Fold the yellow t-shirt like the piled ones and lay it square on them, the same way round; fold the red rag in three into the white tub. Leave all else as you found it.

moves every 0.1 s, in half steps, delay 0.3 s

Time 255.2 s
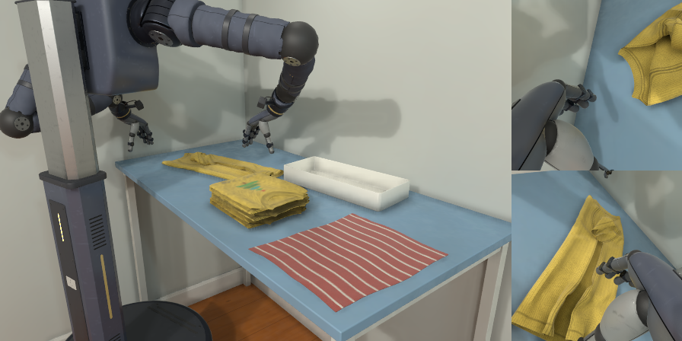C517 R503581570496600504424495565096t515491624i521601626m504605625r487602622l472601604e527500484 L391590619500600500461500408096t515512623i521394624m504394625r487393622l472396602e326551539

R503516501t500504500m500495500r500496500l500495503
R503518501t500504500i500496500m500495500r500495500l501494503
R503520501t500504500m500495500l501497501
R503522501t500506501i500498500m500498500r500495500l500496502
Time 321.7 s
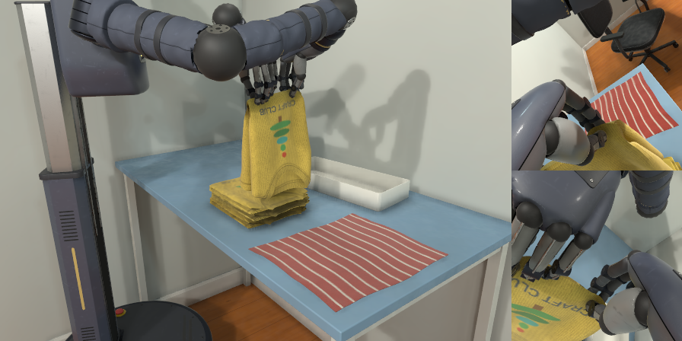C517 R525529499491599511438486577001t516544622i523561626m504560626r487554622l473556609e488503432 L502530482507599490440513579000t515456622i519441626m504442625r487448622l472447609e479513582

hold
hold
hold
hold
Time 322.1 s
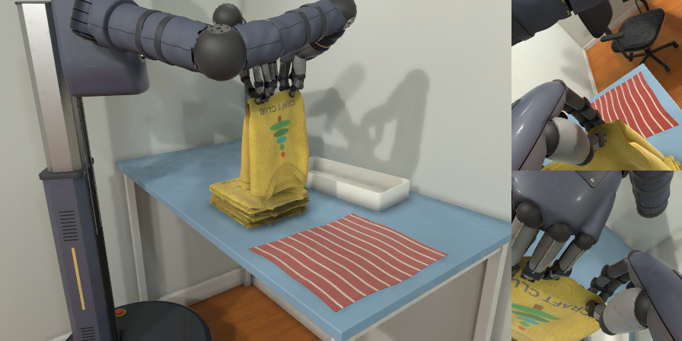C517 R525529500491599510437486577001t516544622i523561626m504560626r487554622l473556609e488503432 L503530483507599490440513579000t515456622i519441626m504442625r487448622l472447609e479513582

hold
hold
hold
hold
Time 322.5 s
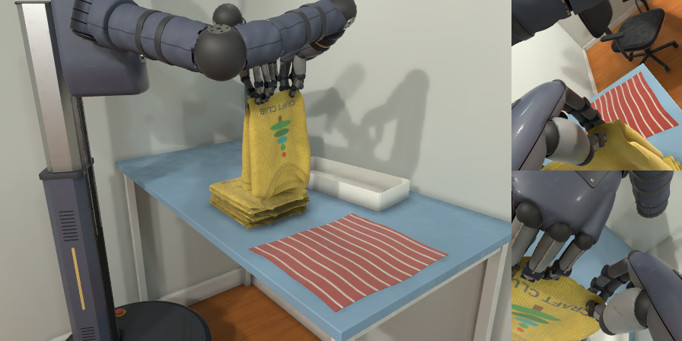C517 R525529500491599510437486577001t516544622i523561626m504560626r487554622l473556609e488503432 L503530483507599490440513579000t515456622i519441626m504442625r487448622l472447609e479513582

hold
R504500495 L503498493e503490498
R510498489 L508498486e506482494
R513498483 L511500484e506478491
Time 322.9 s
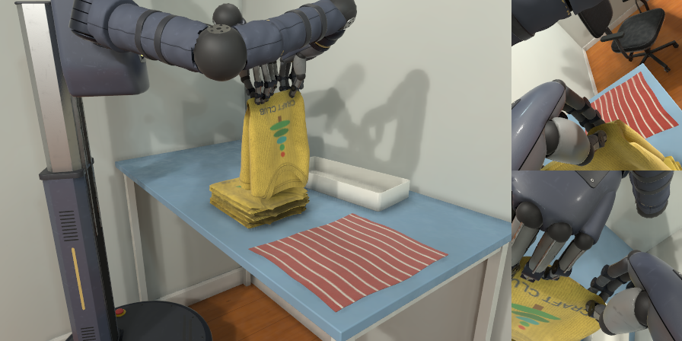C517 R525529500491599510437486577001t516544622i523561626m504560626r487554622l473556609e488503432 L503530483507599490440513579000t515456622i519441626m504442625r487448622l472447609e479513583

R513498483 L511500484e506480491
R513500483 L511498484e506478491
R513500483 L513500483499500498500e505478490
R513500483500502500500 L513500483e504480488
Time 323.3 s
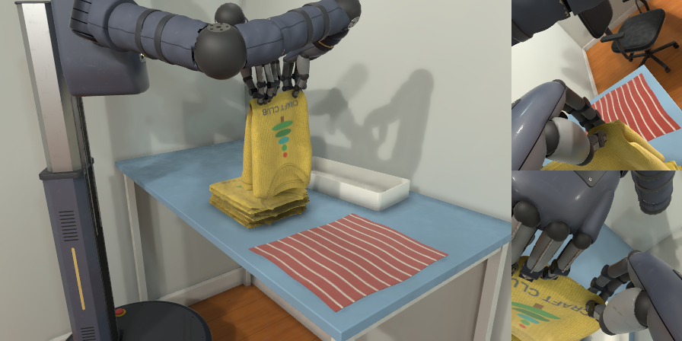C517 R527529498491599510437486577001t516544622i523561626m504560626r487554622l473556609e488503432 L504530480507599490440513579000t515456622i519441626m504442625r487448622l472447609e480510581

R513502483 L513500483e504482488
R512504481 L511502484e504480488
R513504483 L511506484e503482489
R512508485 L510508486e502486492
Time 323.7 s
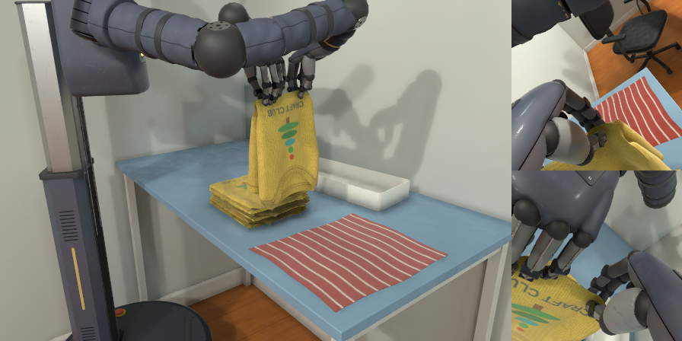C517 R530529494491599511438486577001t516544622i523561626m504560626r487554622l473556609e488502432 L507530476508599490440513579000t515456622i519441626m504442625r487448622l472447609e482506579

R510512489 L510512489499498498500e501490494
R506518491499500498500 L506516491e501492497
R504520495 L504520495497500499500e501496502
R501526497496502498500 L499526498
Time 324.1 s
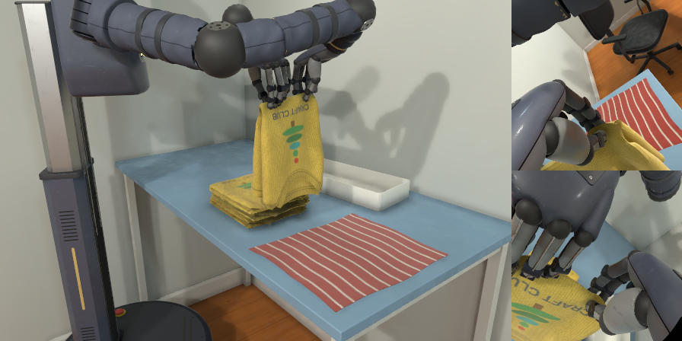C517 R533531490491599511438486577001t516544622i523561626m504560626r487554622l473556609e488502432 L510532472508599489440513579000t515456622i519441626m504442625r487448622l472447609e482502576

R498528501 L499528503497500499500
R497530507496500498500 L497530507498500497500
R495530510498500497500 L495530510498500497500
R490528514495500496500 L490528514496500498500
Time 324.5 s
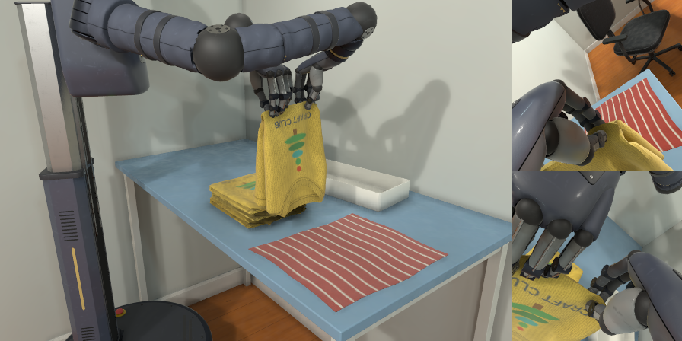C517 R533536489493599509439488578001t516544622i523561626m504560626r487554622l473556609e488503432 L510537471509599488440515579000t515456622i519441626m504442625r487448622l472447609e482501576

R486524516494500494500 L487526517496500498500
R487522520494500494500 L484524519496500498500
R483520522494500494500 L483520522496500498500
R481516526494500494500 L483518525496500498500
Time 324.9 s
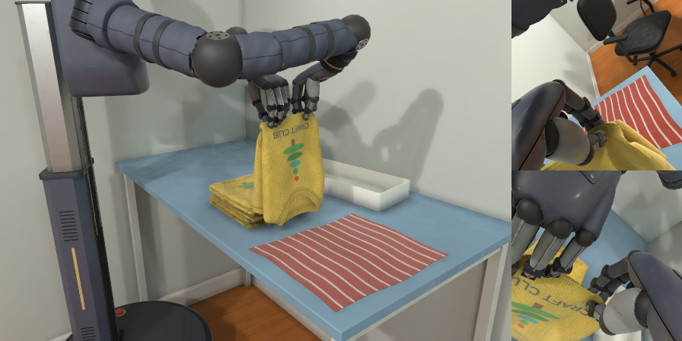C517 R532543491495600506438492578001t516544622i523561626m504560626r487554622l473556609e487506432 L509543474511598486440518578000t515456622i519440626m504442625r487448622l472447609e481506579

R481514526494500494500 L483516525496500498500
R479514527492500495500 L480514524495500496500
R479514527492500495500 L479514527495500496500e493514535
R479514527493500493500 L479514527496500498500
